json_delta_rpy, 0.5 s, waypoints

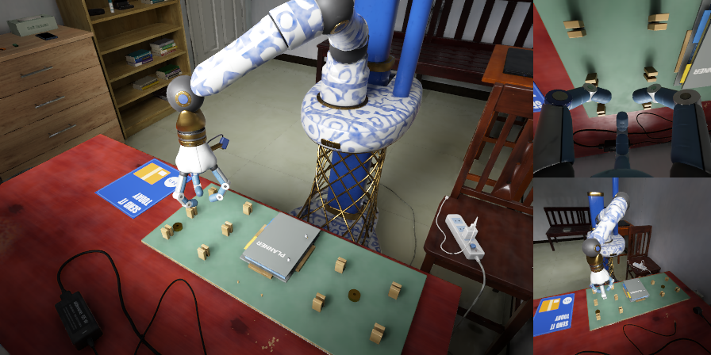R 604 -127 845, 13 11 -99, 58 80 17, 34, tips 0 -25 133, 21 12 133, -22 13 132. Base. Camera 1037 323 1377, -67 -42 -61, -52 86 -2

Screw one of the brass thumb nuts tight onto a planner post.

{"arm": {"position": {"x": 34.0, "y": -34.4, "z": -32.2}, "rotation": {"roll": -6.0, "pitch": 5.0, "yaw": 32.2}, "thumb": {"thumb_x": 0.0, "thumb_y": -0.6, "thumb_z": 0.0}, "index": {"index_x": -0.4, "index_y": 0.4, "index_z": 0.2}, "middle": {"middle_x": 0.4, "middle_y": 0.0, "middle_z": 0.2}}}
